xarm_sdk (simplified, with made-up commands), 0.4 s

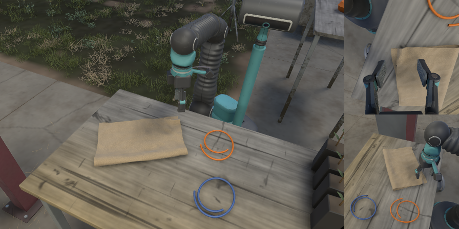R 350 142 99, 0 0 -100, 53 85 0, 60. Camera 823 641 662, -49 -56 -67, -77 64 3
arm.set_servo_cartesian([349.6, 141.7, 99.1, 180.0, -0.1, 148.0])
arm.set_gripper_position(532)

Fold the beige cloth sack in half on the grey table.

arm.set_servo_cartesian([347.7, 131.1, 58.4, 176.7, -0.1, 146.7])
arm.set_gripper_position(187)
